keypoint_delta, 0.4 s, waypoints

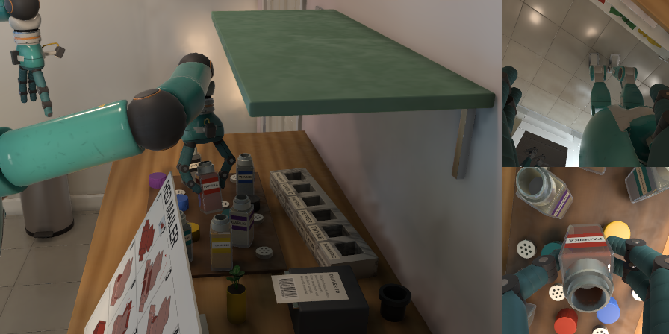R -88 495 1060, 10 96 -25, -93 0 -37, 35, tips 0 -26 145, 12 27 146, -12 27 146. L -520 398 1316, 0 100 0, 61 0 -80, 126, tips 0 75 145, 12 -74 147, -12 -74 147. Base. Camera 617, 0 40 92, 100 0 0

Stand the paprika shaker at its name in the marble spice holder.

R505499502480502494505501507t500532485i500473490m500473490 L500500500 B500500500
